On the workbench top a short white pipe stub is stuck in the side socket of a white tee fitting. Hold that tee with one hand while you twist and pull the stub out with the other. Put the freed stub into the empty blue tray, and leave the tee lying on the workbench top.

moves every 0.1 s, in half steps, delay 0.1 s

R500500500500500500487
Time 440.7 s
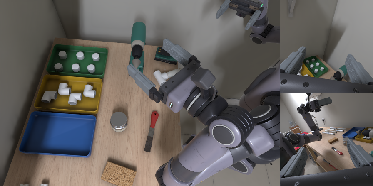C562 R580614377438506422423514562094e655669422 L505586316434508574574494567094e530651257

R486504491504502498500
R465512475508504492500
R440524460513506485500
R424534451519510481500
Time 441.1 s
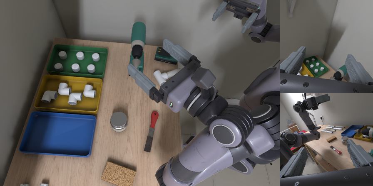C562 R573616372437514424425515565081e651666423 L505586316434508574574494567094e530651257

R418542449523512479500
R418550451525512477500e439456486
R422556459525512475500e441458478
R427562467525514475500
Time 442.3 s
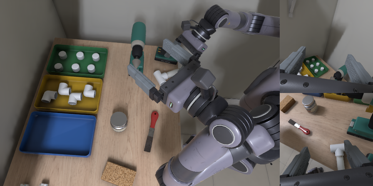C562 R536660360449579466451506587081e624644410 L505586316433508574574494567094e530651257

R489580532521510481500
R495566528515508485500
R499540520510506492500
R500516508504502496500
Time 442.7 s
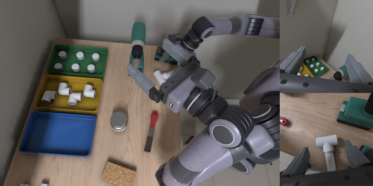C562 R535674366457588479456500590081e622645408 L505586316434508574574494567094e530651257

hold
hold
hold
R500500498e501478514
Re499456524
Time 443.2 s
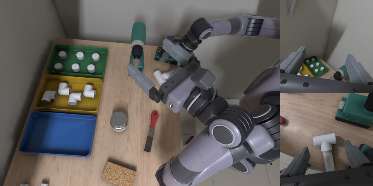C562 R535674366457588479456500590081e622643408 L505586316434508574574494567094e530651257

Re499446526
Re499442522
Re501442518
Re496440510
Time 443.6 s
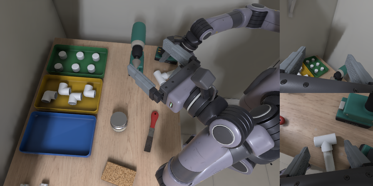C562 R535674366457588480456500590081e622631413 L505586316434508574574494567094e530651257

R496514494e496462500
R488532488
R481548483
R475558485500498500500
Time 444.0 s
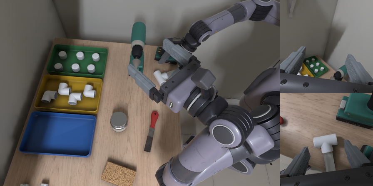C562 R533679365457588479456500590081e620628411 L505586316434508574574494567094e530651257

R475552485
R482540489
R490522494
R496510500
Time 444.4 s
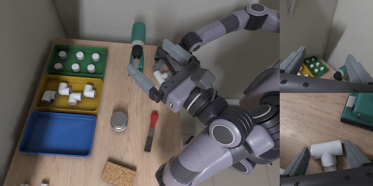C562 R529689362457588479455500590081e618633405 L505586316434508574574494567094e530651257

hold
hold
R500500498500500500479 L500500500500500500462
hold
hold
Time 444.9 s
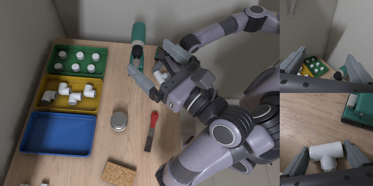C562 R529689362457588479456500590081e618634405 L505586316434508574574494567094e530651257

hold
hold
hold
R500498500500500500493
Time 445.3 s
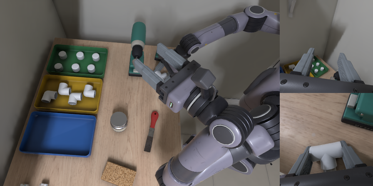C562 R529689362457588479456500590064e618634405 L505586316434508574574494567056e530651257

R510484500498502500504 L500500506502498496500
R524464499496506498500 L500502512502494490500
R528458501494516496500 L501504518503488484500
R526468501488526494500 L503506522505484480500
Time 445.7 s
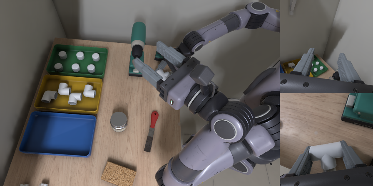C562 R532683362457588479460503592065e619630409 L505587318431511571571489570056e529648255

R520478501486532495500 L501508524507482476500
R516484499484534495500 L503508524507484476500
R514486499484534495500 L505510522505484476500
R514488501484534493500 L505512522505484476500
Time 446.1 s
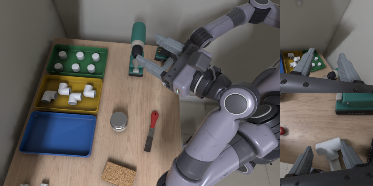C562 R536679362455587480484515598065e622629413 L506589323425521563558474577056e529635248

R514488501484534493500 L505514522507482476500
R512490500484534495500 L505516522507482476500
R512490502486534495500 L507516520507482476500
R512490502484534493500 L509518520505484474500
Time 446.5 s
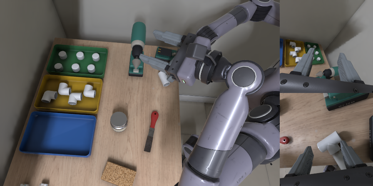C562 R539677362454587481510526596058e623628415 L507592327422531554541462583056e534615240

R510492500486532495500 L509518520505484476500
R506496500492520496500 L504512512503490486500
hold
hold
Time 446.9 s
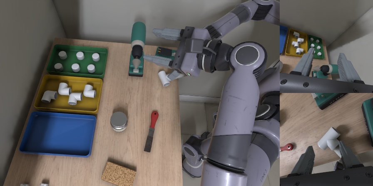C562 R540676362454587482525532591058e624628416 L508594330422539548530456584056e539603239

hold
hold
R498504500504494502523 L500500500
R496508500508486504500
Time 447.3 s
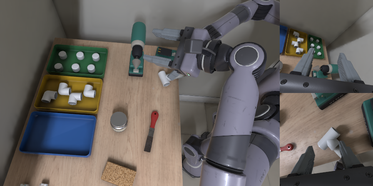C562 R540676362454587482523531592058e624628416 L508594330422539549530456584056e538603239

R494510502512478504500
R492512502514472503500
R492514500516470505500
R492514500516470505500
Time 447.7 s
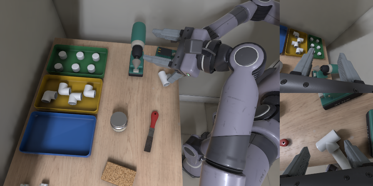C562 R539679362454587482505522597081e623628415 L508594330422539549530456584056e538603239

R492514500516472505500
R492514502516472505500
R492516500516470507500
R492516498516472505500
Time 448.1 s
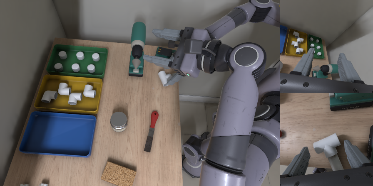C562 R537682363454587483483510598081e622629413 L508594330422539549531456584056e538603239

R490520498514474505500
R488522498512478506500
R486528497508486504500
R486528495
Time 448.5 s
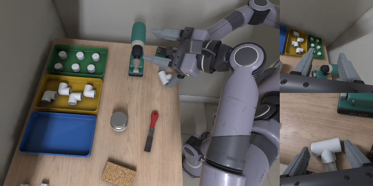C562 R534687362454587484467500594081e620631411 L508594330422539549531456584056e538603239

R490520496
R496506500500500500500
hold
hold
R500500500500500500476
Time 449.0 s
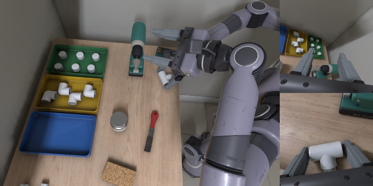C562 R533689361454587484466500594081e620632409 L508594330422539549530456584056e538603239

hold
hold
hold
hold
hold
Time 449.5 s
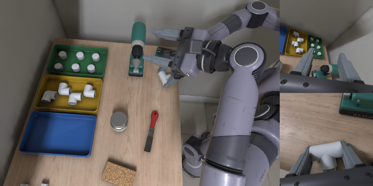C562 R533689362454587484466500594064e620632409 L508594330422539549531456584056e538603239

R500498500
R502480500498506498500 L504504502500496496500
R504460500494512498490 L508506504502494492500
R504462502490520496500 L514508505502492490500
R502476502484530495500 L516512505503490486500
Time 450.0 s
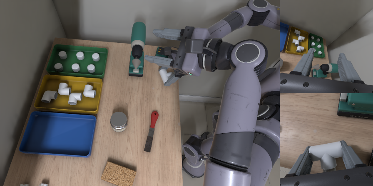C562 R534683362454587484475504597064e620629410 L509595330422542546525454585056e540598239

R500484502482534495500 L516514507503488484500
R502486502482534495500 L516516507503488482500
R502490502484534493500 L516516507503488482500
R500492500484534493500 L516518507503488482500
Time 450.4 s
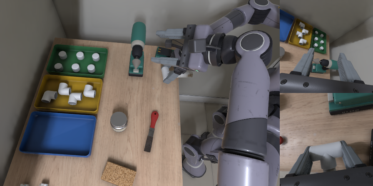C562 R534680362454587484500518598064e620629411 L513599332424551540511449585056e544589241

R500492500484534495500 L516518507503488484500
R502492502482534495500 L516520507501488484500
R502494502482534495500 L516522507501486482500
R500494500482534493500 L516522507503486482500
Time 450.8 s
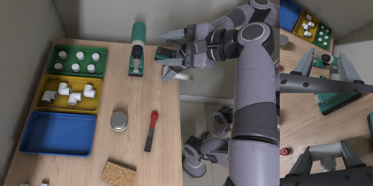C562 R534679362454587484525530592064e620629411 L516603334427559534496447585056e546581244

R500494500484534493500 L516522507503488482500
R500496500484534495500 L516522507503488484500
R500496502484534495500 L514524507503488484500
R500496502482534495500 L514524507503488482500
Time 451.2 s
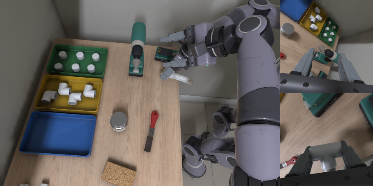C562 R534678363454588485549539578064e620630411 L520608335432567529482446582056e547576248

R500498502482534495500 L514526507503488482500
R500498502482534495500 L514528509503488484500
R500498502482534493500 L514528509503488482500
R500498500484534493500 L514528507503486482500
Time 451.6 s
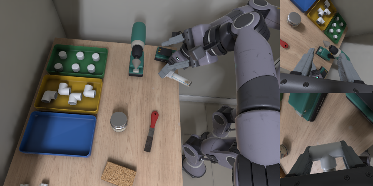C562 R534677363454588485568545557064e620631411 L523613337439575525468447579056e547573252

R498498500484534495500 L514530507503486482500
R498498502484534495500 L514530509503488484500
R498500502482534495500 L512532510503488484500e489500516
R500500500482534493500 L512534508503488482500e487502517
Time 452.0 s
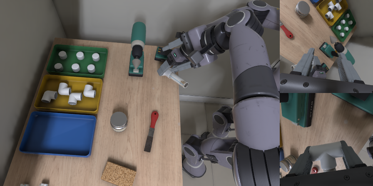C562 R534677363454588486582548532064e620632410 L526620339446582521454450573056e546571256

R498500500482534493500 L510534508503488482500e489500516
R498498500482534495500 L512534510503488482500e491498516
R498498502484534495500 L512534510503488484500e489500516
R498498502484534495500 L510536510503488484500
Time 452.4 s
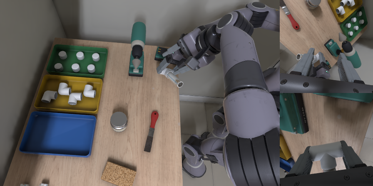C562 R534677363455588486589546504064e620633410 L528627341455587519441455567056e544571259

R496500500482534495500 L510538510503488482500
R496500500482534495500 L510538510503486482500
R496498500482534493500 L510536510503488484500
R496498500484534493500 L510534510503488484500
